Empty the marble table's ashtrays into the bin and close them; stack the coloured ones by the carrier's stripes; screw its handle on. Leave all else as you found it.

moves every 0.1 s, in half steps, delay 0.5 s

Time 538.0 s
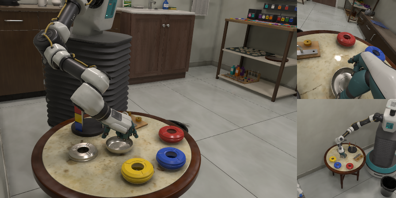C523 R476619453499594534600498508071t515488623i515604624m506544576r490540566l478539559e406549492

Rt500511500i500489500
Rt500510500i500489500
Rt500510500i500495500
Rt500509500i500495500
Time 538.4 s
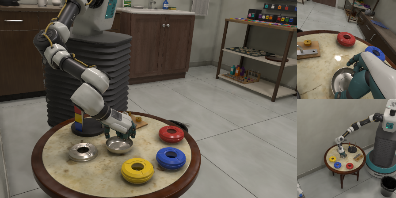C523 R476619453499594534600498508052t516501624i515592625m506544575r490540566l478539559e406549492

Rt500499500i500496500
Rt500505499i500488498m500500498r500501499l501501499
Rt500502499i500496499m501500500r500501500l501500500
Rt501512498i501490498m500500498r500501498l500500499
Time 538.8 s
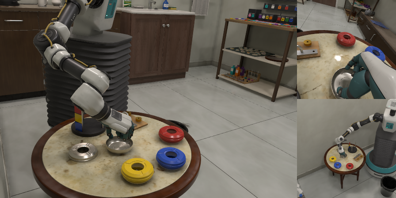C523 R476619453499594534600498508031t515514625i515577626m506544575r490540566l478539559e406549492

Rt500501500i500504501m500500501r500500501l500500501
Ri499504501
hold
Rt499497501
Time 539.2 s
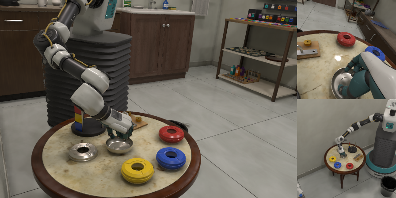C523 R476619453499594534600498508021t515520624i516569625m506544573r490540565l479539559e406549492

hold
hold
R500510504500496498500
R500526504500492496500
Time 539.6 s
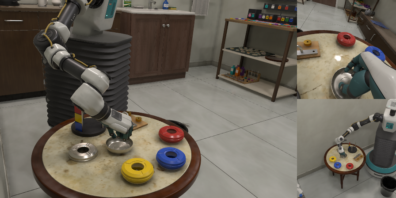C523 R476619453499594534600498508017t516524624i516569625m506543574r490540566l479539559e406549492

R500532506500492496500
R500524504500494496500
R498514504500496496500
R498508504500498494500
Rt499501500
hold
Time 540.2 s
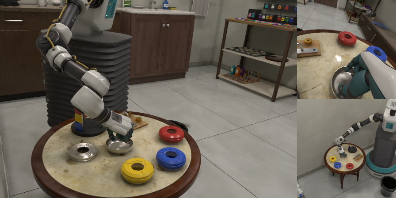C523 R476622453500594535599497510021t515521625i515571625m506543574r490540566l479539560e409551493

R498508506
Rt497500500
hold
R500508508500498500500
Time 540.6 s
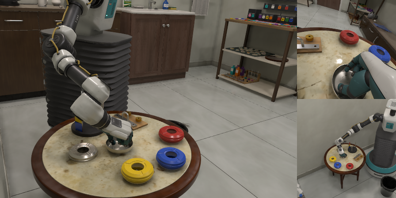C523 R476626453501594535599494513021t516521625i515571625m506543574r490540566l479539560e414553493

R500508508500492506500t496500500
R500508508498490508500
R500508508t495500500
hold
Rt494500500
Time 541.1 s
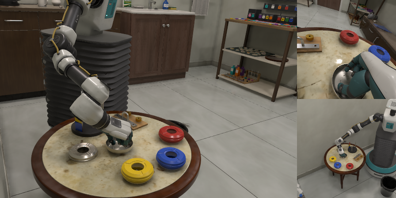C523 R476626453501594534599494514020t517522624i515571625m506543574r490540566l479539560e414553493

hold
Rt493499500i500502500
R500506508502496496500i500503500
R500506510502492494500
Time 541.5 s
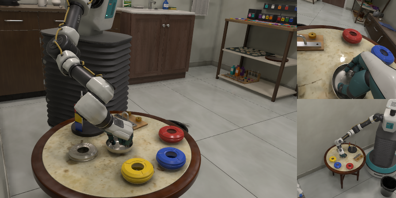C523 R476626453495594533598499519020t517522624i515571625m506543574r490540566l479539560e417554494

Rt492499500
hold
Rt492498500i500504500
hold
Rt492498500
hold
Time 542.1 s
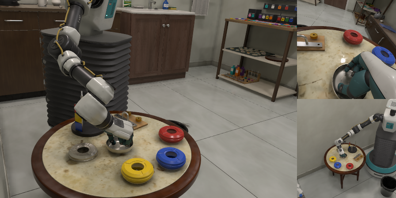C523 R476626453495594534598497522020t516522624i515571625m506543574r490540566l479539560e419554494

hold
R502508506500498498500t492494500i500508501
R504508506t491493500i499509501
Rt491492500i499510501
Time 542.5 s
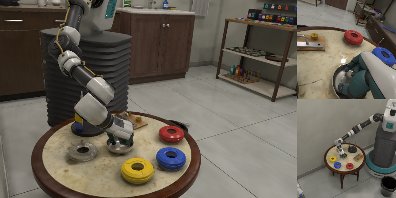C523 R476626454495594534598497522020t516522624i515571625m506543574r490540566l479539560e419554494

Ri499510500
Rt492491500i499510500
Rt492490500i499511500
Rt492489500
Ri499512500
Rt492488500
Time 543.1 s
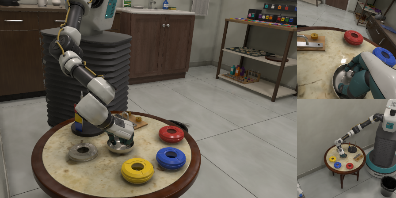C523 R477626454495594534597497523021t515522624i516572625m506543574r490540566l479539560e420554494

R498506506t498499501i499500500
R496504506t501510499i501489498m500500498r500500498l500500498
R494500506t503520496i502479495m500500497r500500497
R496492506t503522495i503478494m500500497l501500497
R498478506t502517496i502485496m500500497r500500497l501501497
R498464504t499488503i498513504m500500502r500500502l500500502
R498462504r500500502l500500502
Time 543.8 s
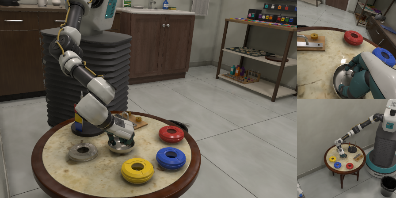C523 R477626453496594534597496523025t513519624i515575625m506543574r490540566l479539560e420554494

R500468502l500499502
R500482502m500500502r500500502l500500501
Rr500500501
hold
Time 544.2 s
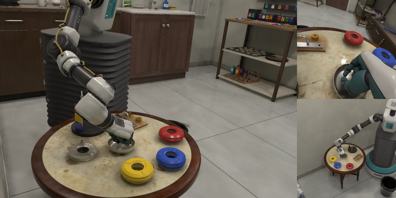C523 R477625454496594534597496523000t517540620i518553620m506543571r490540563l479539557e417553493

R500486502498502502500t500506500i500496500
R502468502496506506500t500505500
R504460500492514512500i500495500
R510468500490522518500t500499500i500499500
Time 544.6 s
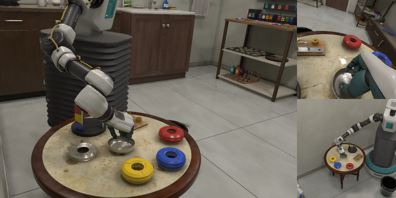C523 R477619454496594534597496523017t515524624i515569625m506543573r490540565l479539559e413551492

R512480500488528522500t500505499i500494499m500500499r500500499
R514486498486530522500t500502500i500498500m500501500r499500500
R514488498486530522500t500506499i500493498m500500499r500500499
R512488498488532522500t500500501i500501501m500500501r500500501
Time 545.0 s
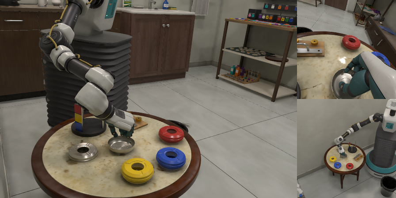C523 R477617454495594533598498521012t515528624i515567625m506543574r490540566l478539559e410549491

R512490498490534522500t500505499i501494499m500500499r500500499l501500499
R510490498494534522500t500498501i500503501m500500501r500500501l501500500
R510490500496534520500
R508492502498536518500l500500501
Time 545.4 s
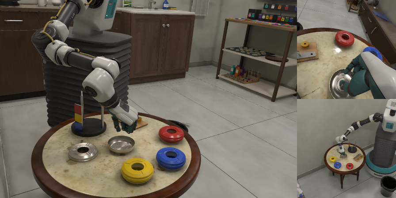C523 R479612453486595527599514502007t515531624i515562625m506543574r490540565l478539559e405547491

R506494502500538514500
R504496502502538512500
R502496502504538512500
R502496504504538512500
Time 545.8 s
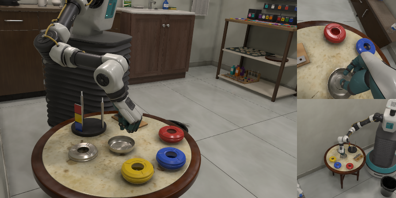C523 R481611452477594525593529478003t515534624i516559625m506544574r490540565l479539559e407551493

R502494504504538512500
R502494504504538512500
R500496504506538512500
R500496504506538512500
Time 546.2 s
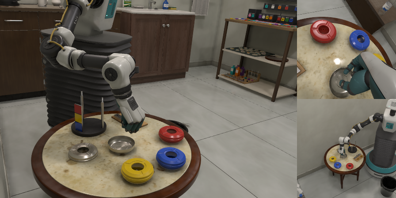C523 R483610452474591531580538455007t515531625i516563625m506544575r490540566l479539560e411555496

R500496504506538510500
R500496504504540510500
R500498504504538508500
R500500504506538508500
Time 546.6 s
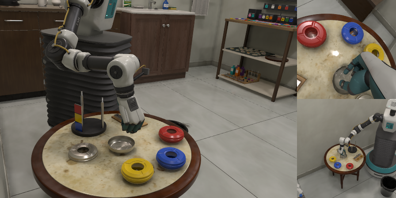C523 R483610452476588540564545438007t515531625i516563625m506544575r490540566l479539560e415558497

R498500504506538506500
R498502504506540506500
R496504504506540504500
R496504504506540502500
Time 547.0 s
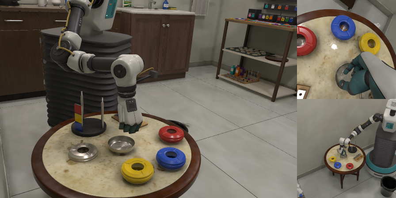C523 R484610453482585550541553425007t515531625i516563625m506544575r490540566l479539560e419560498

R494506506506540500500
R496506506506540500500
R496506506506540500500
R496508506506540498500
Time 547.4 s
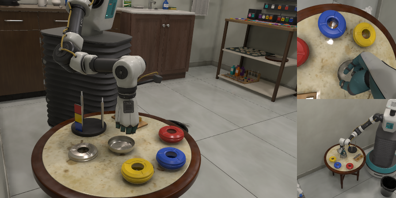C523 R484610454494581558513558419007t515531625i516563625m506544575r490540566l479539560e421560499

R494508506506538498500
R494508506506538498500
R494508508506540498500
R496508508506540498500
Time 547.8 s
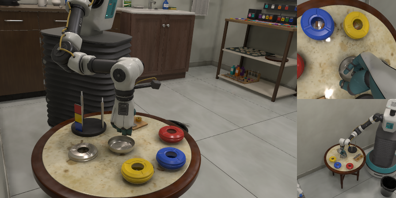C523 R484612455511579561489562422007t515531625i516563625m506544575r490540566l479539560e419560499

R496508506506538498500
R496506506506534498500
R496504506504526498500
hold
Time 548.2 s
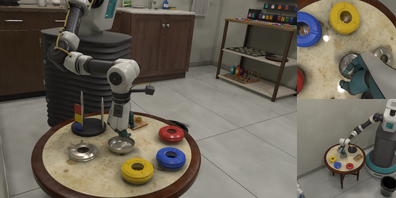C523 R484615455529576558468565431007t515531625i516563625m506544575r490540566l479539560e415560499

hold
hold
hold
hold
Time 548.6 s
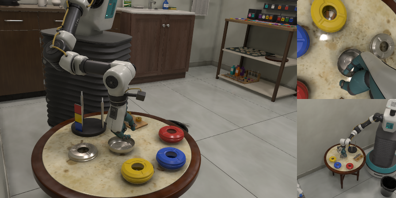C523 R484617456544573552454568443007t515531625i516563625m506544575r490540566l479539560e411559499

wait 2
R498512502500498500500
R496526502500496500500
R496528502500496500500
R496520502
R498510502
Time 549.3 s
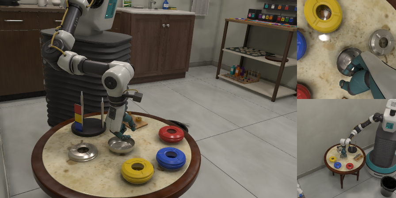C523 R484618456548572549450569448007t515531625i516563625m506544575r490540566l479539560e410559499

hold
hold
hold
Rt500506500i500495500
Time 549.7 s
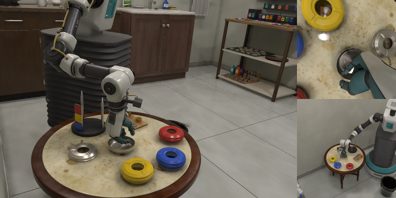C523 R484623456547572551451569447007t515531625i516563625m506544575r490540566l479539560e412561501

R498498502
Rt500506500i500495500
Rt500501500i501495500
Ri501495500
Ri501494500
Ri501494499
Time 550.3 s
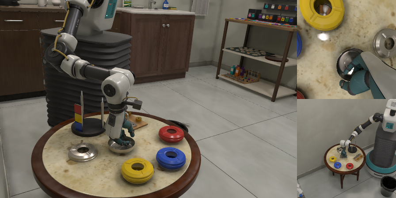C523 R484624456547572550451569447006t515531625i516562626m506544575r490540566l479539560e412562501

R500496502i501493498
Ri501494498
hold
Rt500505499i499500500m500500499
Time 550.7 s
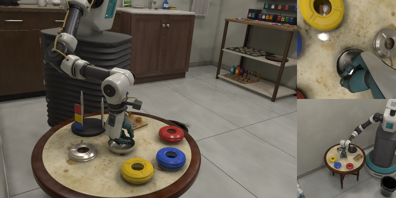C523 R484624456547572550451569447001t515534625i516557626m506544575r490540566l479539560e412562501

Rt500510497i500496498m500500497r500500498l500500498
Rr500500497
Rm500500497r500500498l501500498
R498496502t501502500i500500501m500499500r500500501l501500500
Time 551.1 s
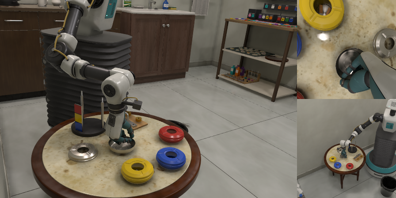C523 R484624456547572550451569447000t515534625i517550625m506544575r490540566l479539560e412562501

R498494502t501495501i499508501m500500502r500500502l500500502
R500492502498496500500t500493501i498512501m500500503
R504494504498490502500t500495500i498512501l500500501
R504496504498490502500t500497500i499508501
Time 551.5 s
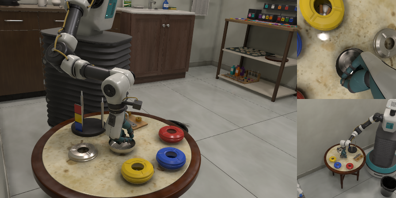C523 R484624457547572551451569447000t515537624i517547624m506544572r490540565l479539558e412562501

hold
R500498502
R500502502
R500504502t500501500
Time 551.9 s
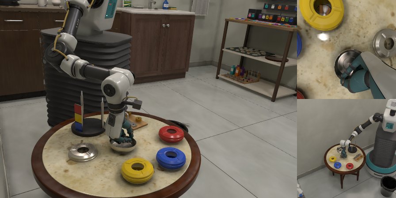C523 R484624456547572551451569447000t515535625i517553625m506543573r490540566l479539559e412562501

R498504502t500501500
hold
Ri499502500
Rt500503499i499503500
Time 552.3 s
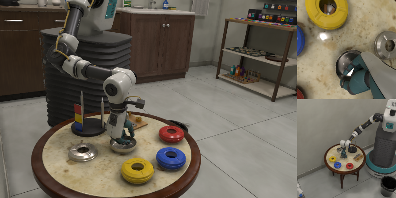C523 R484624457544573552453568444005t515532625i516560626m506544574r490540566l479539560e414563502

Rt501504499i499504501
hold
Rt501504499i499505501
Rt501504499
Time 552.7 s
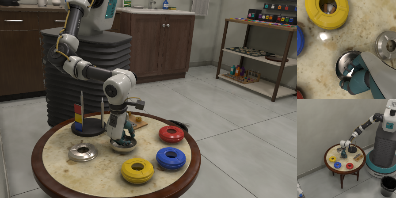C523 R484625457544573552453568444006t515530625i516559625m506544574r490540566l479539560e414563502

R498498504t501505499i499505501
R498490504i499505501
R500486506502504502500i499505501
R502488510504512502500
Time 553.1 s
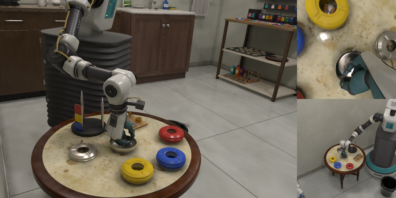C523 R484625457544573552453568444006t515531625i516559625m506544574r490540566l479539560e414563502

R504492512506514502500t500501500i500499500
Rt499498501i500497500
R500498502t499497501
R500502502
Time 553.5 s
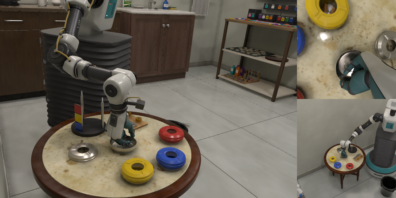C523 R484624457544573552453568444005t515533624i515562625m506544574r490540566l479539560e414563502

R500504502
R498506502
R498506502i500501500
hold
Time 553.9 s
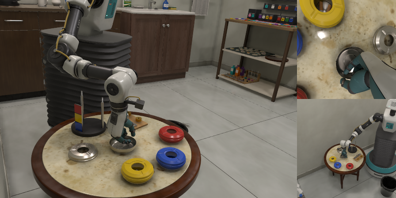C523 R485623458547572551448569449003t516535624i515564626m507544574r490540566l479539560e414563502

Ri499505500
Ri499506501
Rt501502499
Ri499507502
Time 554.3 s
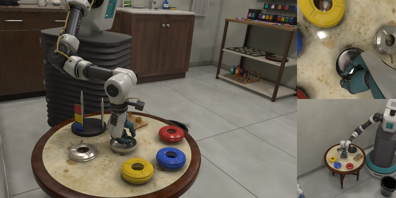C523 R485624458547572551448569450003t515533625i516559625m507544574r490540566l479539560e415563502

hold
Ri500501502
Rt500501500i500500501
Ri500498501
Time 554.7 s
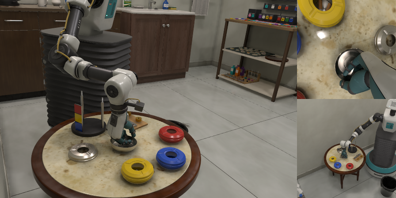C523 R485625458547572551448569450004t515531625i516558624m507544574r490540566l479539560e415563503

Ri500497501
Ri500497501
Rt500505499i500499499
Rt500511498i501494498m500500498r500500499l500500499
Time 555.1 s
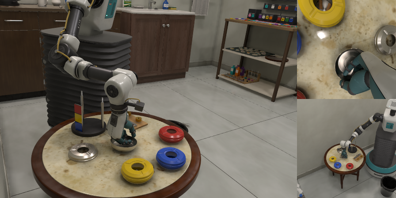C523 R485625458547572551448569449004t515532624i516558624m507544574r490540566l479539560e415563503

Rt501512497i501493497m500500497r500500497l500500497
Ri501494498m500500497
Rt501509498m500500497r500500497
Rm500500497r500500497l501501498
